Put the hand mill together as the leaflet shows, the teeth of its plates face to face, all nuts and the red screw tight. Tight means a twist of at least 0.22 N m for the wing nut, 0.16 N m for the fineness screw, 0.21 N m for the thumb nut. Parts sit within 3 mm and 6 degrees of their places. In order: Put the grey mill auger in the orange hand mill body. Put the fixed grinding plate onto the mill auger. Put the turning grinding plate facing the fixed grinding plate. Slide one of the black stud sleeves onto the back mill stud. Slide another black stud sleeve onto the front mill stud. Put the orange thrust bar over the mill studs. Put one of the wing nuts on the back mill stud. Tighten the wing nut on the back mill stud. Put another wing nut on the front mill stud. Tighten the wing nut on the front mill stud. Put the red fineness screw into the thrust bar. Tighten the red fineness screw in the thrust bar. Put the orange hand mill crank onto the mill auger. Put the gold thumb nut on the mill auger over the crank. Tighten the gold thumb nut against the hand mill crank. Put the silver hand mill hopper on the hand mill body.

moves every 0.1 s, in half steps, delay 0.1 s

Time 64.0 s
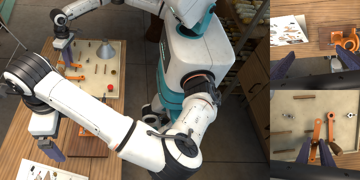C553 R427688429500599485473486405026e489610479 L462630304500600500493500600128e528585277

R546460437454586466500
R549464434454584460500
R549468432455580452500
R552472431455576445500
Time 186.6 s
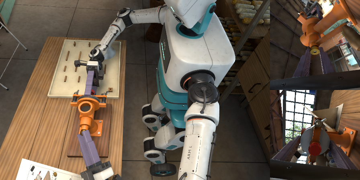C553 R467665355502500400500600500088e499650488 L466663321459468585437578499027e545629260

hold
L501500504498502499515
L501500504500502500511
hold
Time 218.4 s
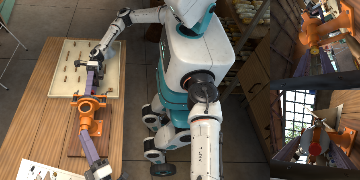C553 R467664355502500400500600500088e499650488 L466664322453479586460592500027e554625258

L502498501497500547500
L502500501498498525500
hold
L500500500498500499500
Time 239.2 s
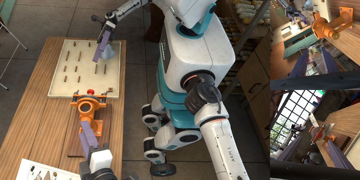C553 R470652414485506401455589513080e537632528 L472637315457532584487590459039e576621258

R509504627510508539500 L515436519472488464500
R511512628512508540494 L515436519471486465505
R512522626516508543500 L512438521469484465500
R510532625516510543494 L510444522467482464500
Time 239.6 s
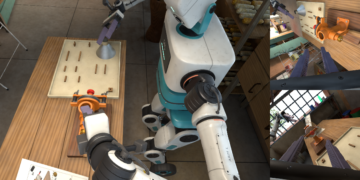C553 R473652442476510403433570524069e556621532 L476622319462560571514579440036e566618257

R509544623517510543500e538482500 L506460527466480464500e396438523
R509556616519508544496 L502476528468480469500
R507568607523508545500 L501488517479486481500
R505580594525508546500
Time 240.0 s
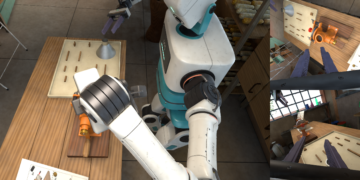C553 R476661469465513407416540537059e565616533 L477612324472583547541555427034e544605261

R499580561526508544500
R493572529524506537500
R493544510516504522500
R497516501
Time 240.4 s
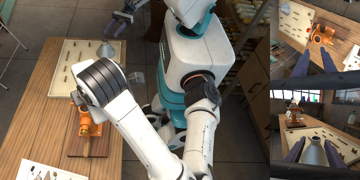C553 R476678483455517412411504546059e563618533 L477612325473586544544551427034e542604263

R500502500
hold
hold
hold
R491502482
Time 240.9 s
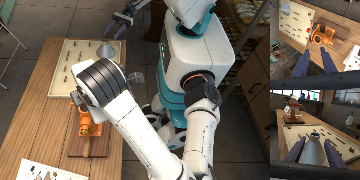C553 R475680483454518413412500547059e562618533 L477612325473586544544552427034e542604263

R481506462
R478508457
R480508464
R486506470
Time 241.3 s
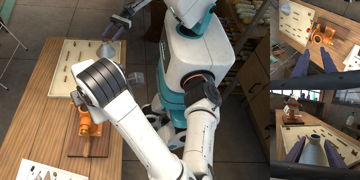C553 R472681477454518413412500547059e560620533 L477612325473586544544552427034e542604263

R489504475
R491502482
R492502487
R494502492
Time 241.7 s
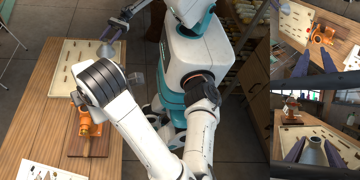C553 R469682471454518413412500547059e558621533 L477612325473586544544552427034e542604263

hold
hold
R502500501500500500460
R502500501500500500460
R500500500500500500460
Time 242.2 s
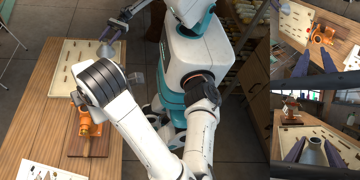C553 R469682470454518413412500547059e557622533 L477612325473586544544552427034e542604263

hold
R500500500500500500460
R500500500500500500463
hold
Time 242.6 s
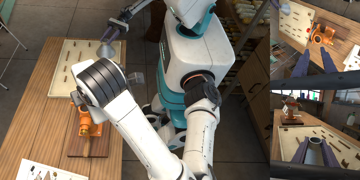C553 R469682470454518413412500547037e557622533 L477612325473586544544552427034e542604263

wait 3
R500474500
R501446498497500497500
R500422481486498479500 L500500500
R501414458474496458500
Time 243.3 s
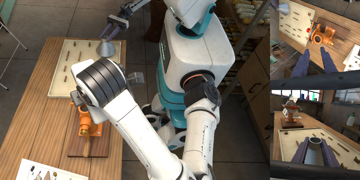C553 R469674470454517413412504547037e560619533 L477612325473586544544552427034e542604263

R500424429464494442500
R498438403461492431500
R498448388463490427500
R500456384465492428500
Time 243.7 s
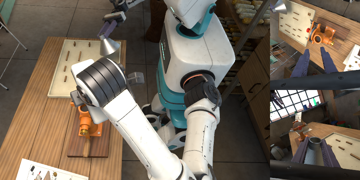C553 R469658452467512407423554535037e559619533 L477612325473586544544552427034e542604263

R500462382468490429500
R498464382473488428500
R499468380477488429500e423532479
R499470380478488430500e416524473
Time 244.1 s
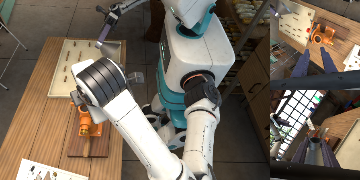C553 R468650426480505402462592513037e546627531 L477612325473586544544551427034e542604263

R499470380481486429500e409520464
R499474380483484427500e403516454
R499476380485484428500
R499476378487482429500
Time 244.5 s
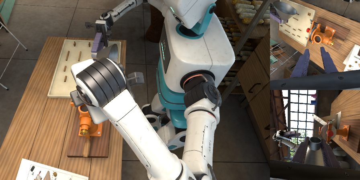C553 R468644399493499400514599498037e526632523 L477612325473586544544551427034e542604263

R499476378492480428500
R498480377494480427500
R498482377497478423500
R498486377498476422500
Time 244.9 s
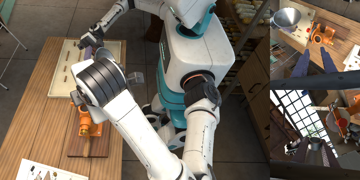C553 R468639372507492401565576498037e505633506 L477612325473586544544551427034e542604263

R496490377501474418500
R496498381504470415500e441482370
R497514405509470421500e459490380
R497528432509474434500e479506403
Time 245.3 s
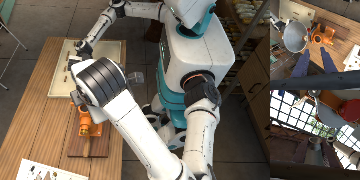C553 R468637346522485404595525518037e489631479 L477612325473586544544551427034e542604263

R497522465507486460500
hold
hold
R499500502
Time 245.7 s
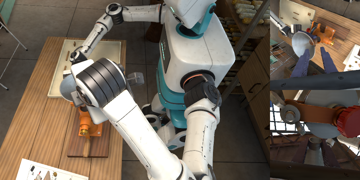C553 R468641339527483405596500528037e486632465 L477612325473586544544552427034e542604263

L499504502500500500496
L491526514
L485548527500500500490
L485550527
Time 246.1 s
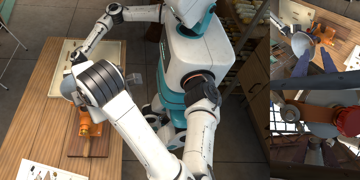C553 R468641339527483405596500527037e486632466 L476616327473586544544552427034e542604262

L488538519
L491528514
L494520511
L498510506
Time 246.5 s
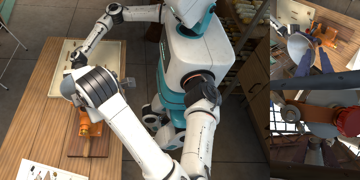C553 R468641339527483405596500527037e486632466 L473624331473586544544551427024e541607262

hold
L500500500
L500500500500500500476
hold
hold
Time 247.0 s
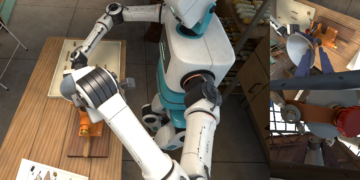C553 R468641339527483405596500527037e486632466 L473625332473586544544552427024e541607262

hold
hold
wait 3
R500500500500500500517
hold
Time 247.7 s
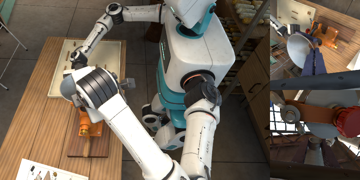C553 R468641339527483405596500527037e486632466 L473625332473585544544552427003e541607262

hold
hold
hold
R500500500
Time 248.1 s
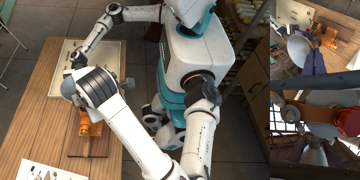C553 R468641339527483405596500527054e486632466 L473625331473586544544551426003e541607262

R496502511
R490506532
R484510556
R479514577
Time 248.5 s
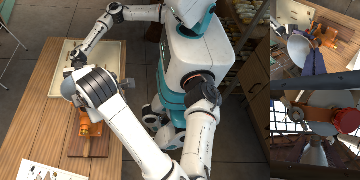C553 R466641344527483405596500527054e487632468 L473625331473586544544551427003e541607262

R477516583
R480514574
R488510549
R496504520
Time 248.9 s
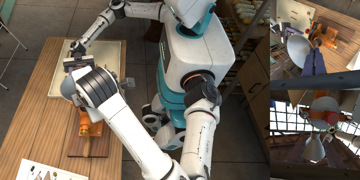C553 R462645361527483405596500527054e489632478 L473625332473586544544551427003e541607262

hold
hold
R500500500
L500502500
L500516500
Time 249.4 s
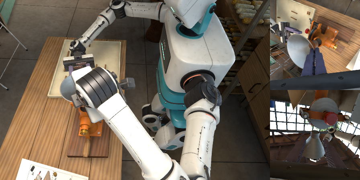C553 R461645362527483405596500527054e490632480 L473625332473586544544551427003e541607262

L500530500502500501500
L498532499
L500528500
L500522500
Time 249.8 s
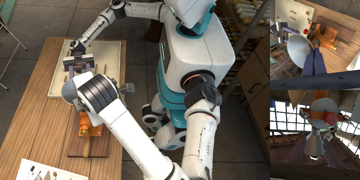C553 R461645362527483405596500527054e490632480 L473630332473585545544552427003e543609261

L500518500
L501520498
L501522498
L500520500
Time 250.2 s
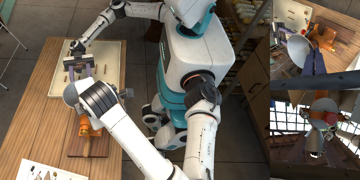C553 R461645362527483405596500527054e490632480 L473635331473586544544552427003e545611260

L500518500
L500510500
hold
hold
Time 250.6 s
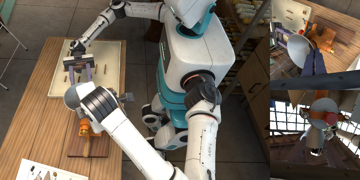C553 R461645362527483405596500527054e490632480 L473639331473585545544552427003e546612260

L500502500500500500517
hold
hold
hold
hold
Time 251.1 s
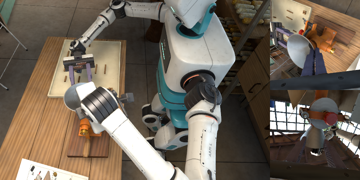C553 R461645362527483405596500527054e490632480 L473639331473585545544552427011e546612260

hold
R498494508 L504488495
R494486519 L509470486
R491476535 L517448474500500500515
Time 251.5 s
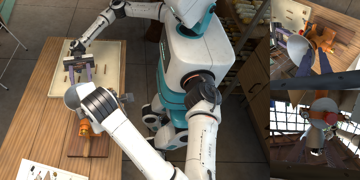C553 R461644362527483405596500527054e490632480 L473638331473585545544552427020e546612260

R487468548 L522430463
R485464552e510472533 L523426461500500500530
R487466546e508474526 L521436467e504484501
R490476530e505482516 L514456477e499484502
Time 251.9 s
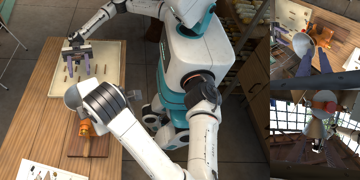C553 R459638372527483405596500527054e491627486 L478624324473585545544553427020e548610260

R496490513 L506480489e499488502
Le497498501
R500500500
hold
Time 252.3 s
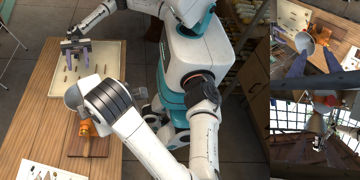C553 R457635376527483405596500527054e492625488 L480619321473585545544552427050e548608260

hold
hold
hold
hold
